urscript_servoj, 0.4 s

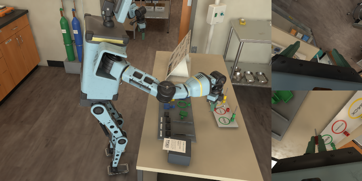R joints 78 41 -53 58 58 -95 63, 591 -445 96, 5 -9 -99, 81 58 -1, 12. L joints 138 79 -113 130 91 -102 52, 337 402 245, 8 22 -97, -6 97 22, 110. Torso joints 498. Base. Camera -61 -1327 992, 16 78 -60, 98 -20 -1
servoj([1.3684, 0.7106, -0.9224, 1.0076, 1.0139, -1.6576, 1.1011]) # right
rq_move(228) # right
servoj([2.4093, 1.3737, -1.9721, 2.2707, 1.5882, -1.7746, 0.9023]) # left
rq_move(0) # left
set_torso([0.498])
set_base([0.000, 0.000, 0.0000])

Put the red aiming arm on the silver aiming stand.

servoj([1.3409, 0.6803, -1.0249, 1.1064, 0.7403, -1.2272, 0.8195]) # right
rq_move(255) # right
